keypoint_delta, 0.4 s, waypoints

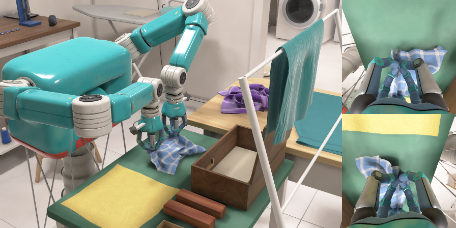R -74 689 1161, -1 100 1, -20 -1 98, 5, tips 0 -11 118, 10 0 118, 0 8 123, -8 0 123. L 2 690 1268, 0 100 0, 98 0 20, 3, tips 0 8 120, 9 0 115, 0 -8 121, -8 0 120. Base. Camera 737, -1 44 90, 100 1 0

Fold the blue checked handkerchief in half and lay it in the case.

R515457490505500502507501492t500521484i468500472m500458455r542500454 L514456491501500496510501498t500475479i479500483m500537463r537500464 B500500500
